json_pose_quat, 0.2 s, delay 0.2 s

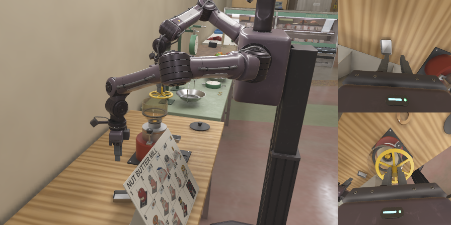R 472 -26 353, -1 0 -100, -60 -80 1, 14. L 542 319 173, 0 0 -100, 25 -97 0, 30. Base. Camera 98 1282 780, 23 -90 -37, -97 -26 3
{"right": {"position": [0.472, -0.026, 0.353], "rotation": [0.003, 0.948, -0.318, -0.006], "gripper": 0.014}, "left": {"position": [0.542, 0.319, 0.173], "rotation": [0.001, 0.992, 0.128, -0.001], "gripper": 0.030}, "base": [0.000, 0.000, 0.000]}

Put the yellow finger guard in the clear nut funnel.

{"right": {"position": [0.494, -0.001, 0.338], "rotation": [0.000, 0.965, -0.261, -0.001], "gripper": 0.000}, "left": {"position": [0.542, 0.319, 0.174]}}
